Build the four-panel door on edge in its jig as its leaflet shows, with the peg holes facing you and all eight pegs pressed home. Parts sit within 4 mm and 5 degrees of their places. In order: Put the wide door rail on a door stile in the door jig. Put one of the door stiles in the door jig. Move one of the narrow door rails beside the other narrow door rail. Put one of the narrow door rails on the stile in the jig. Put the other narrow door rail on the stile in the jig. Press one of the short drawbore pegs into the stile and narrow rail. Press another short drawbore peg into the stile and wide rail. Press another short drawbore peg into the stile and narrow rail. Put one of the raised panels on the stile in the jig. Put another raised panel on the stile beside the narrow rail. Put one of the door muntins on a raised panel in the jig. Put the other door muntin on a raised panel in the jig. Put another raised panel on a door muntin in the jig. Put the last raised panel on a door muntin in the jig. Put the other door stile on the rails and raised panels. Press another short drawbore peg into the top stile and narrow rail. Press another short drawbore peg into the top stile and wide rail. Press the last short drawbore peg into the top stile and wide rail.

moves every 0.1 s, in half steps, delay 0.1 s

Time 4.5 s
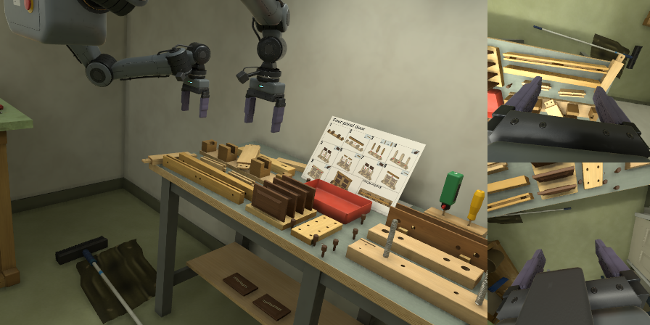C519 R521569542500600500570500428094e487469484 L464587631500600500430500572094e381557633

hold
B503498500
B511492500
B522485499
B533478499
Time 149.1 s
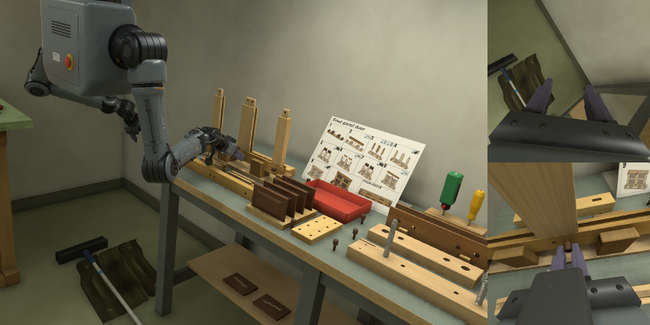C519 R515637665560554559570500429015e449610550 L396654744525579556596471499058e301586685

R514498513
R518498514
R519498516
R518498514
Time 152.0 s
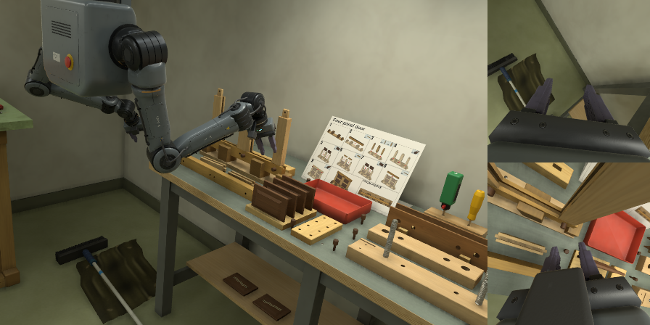C519 R541614621540589522592463485037e452608574 L396654744525579556596470499058e301586684

R556500434467484499500
R556500434469484500500
R556500436469484500500
R556502434467482499500
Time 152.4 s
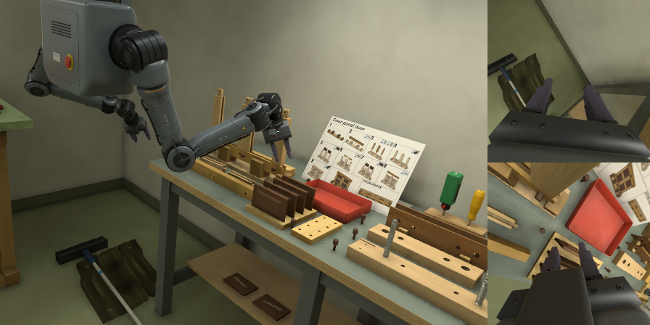C519 R554614606538592505592462506037e464605569 L396654744525579556596470499058e301586684

R556502434467482499500
R554504436469484500500
R554506436469484500500
R556508436469482500500
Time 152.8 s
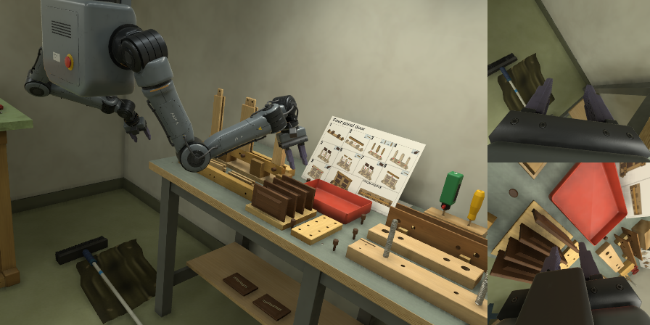C519 R566615591538592487590466527037e476600560 L396654744525579556596470499058e301586684

R556510436469482500500
R556512436469482500500
R556514438469482500500
R555518440469482500500
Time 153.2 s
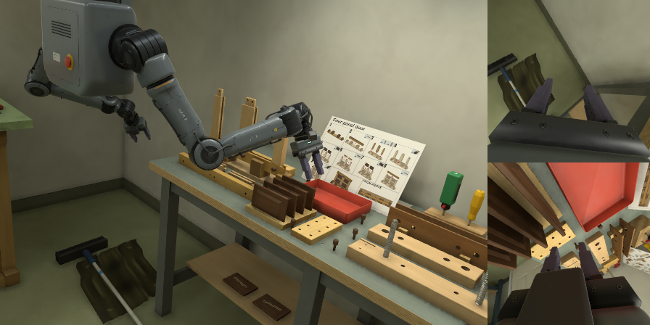C519 R578618577540587471585476547037e486593548 L396654744525579556596470499058e301586684

R553522440469482500500
R553528441469482500500
R550534445471482500500
R545536450474484499500
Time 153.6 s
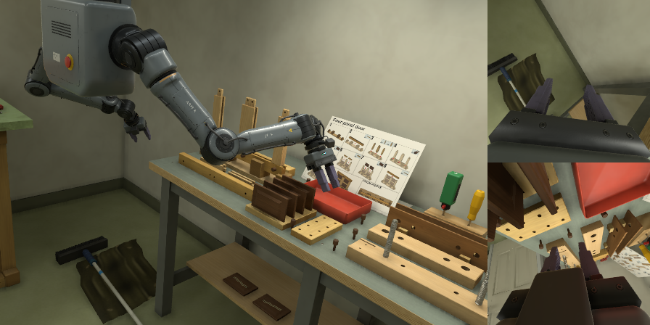C519 R590623563545578457578490562037e496581536 L396654744525579556596470499058e301586684

R534532462478486499500
R524526474484490501500
R513516488492494500500
hold
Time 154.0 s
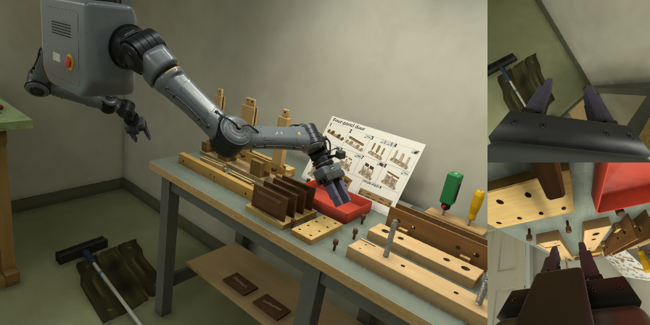C519 R597630555549571449572500570037e500575533 L396654744525579556596470499058e301586685

hold
hold
R515520489
R528540475500500498500
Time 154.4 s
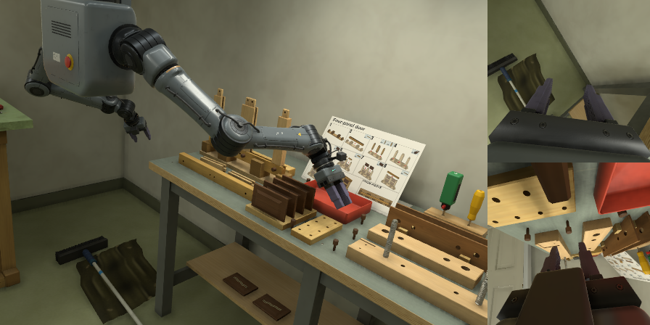C519 R599632554549571450571500570037e500574534 L396654744525579556596470499058e301586685

R533544468
R533544468
R528538475
R520530482
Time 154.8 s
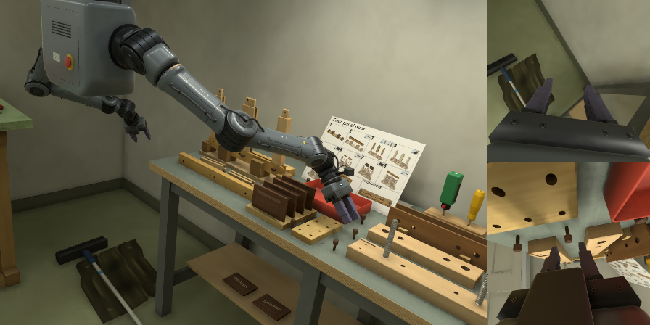C519 R605641547549571449572500570037e503572538 L396654744525579556596470499058e301586685

R515522485
R513516488
R507508495
hold
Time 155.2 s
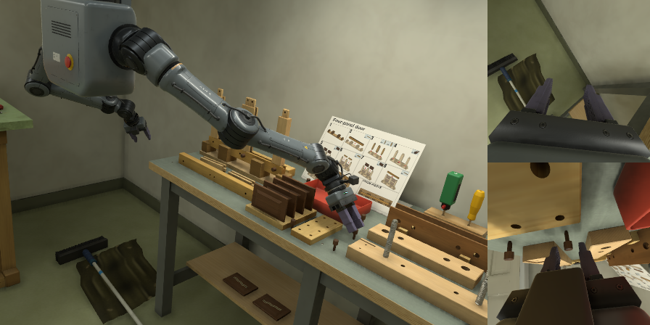C519 R608645545550571450571500570037e504571542 L396654744525579556596470499058e301586685

hold
R500500498500500500464
hold
R500500500
hold
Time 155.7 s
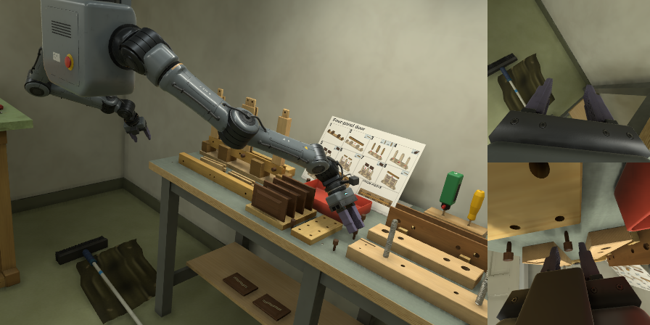C519 R608645545550571450571500570035e504571542 L396654744525579556596470499058e301586685

hold
hold
hold
hold
R500492500
